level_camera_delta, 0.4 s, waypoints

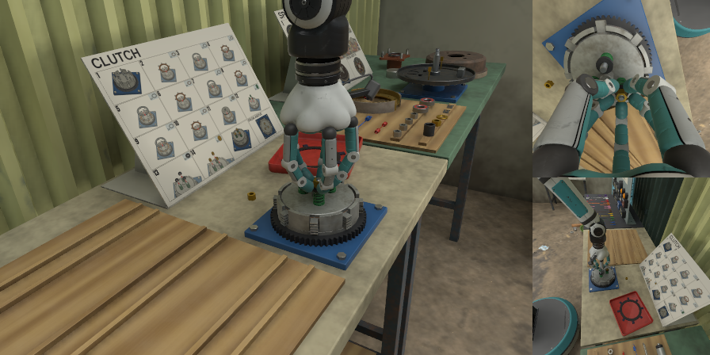R 61 298 571, 0 100 0, -40 0 -91, 21, tips 0 -18 147, 17 -5 147, 11 15 147, -11 15 147, -17 -5 146. Camera 398, -3 45 89, 100 6 0

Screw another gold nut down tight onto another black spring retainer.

R500500500500403501499t500500500i500500500m500500500r500500500l500500500
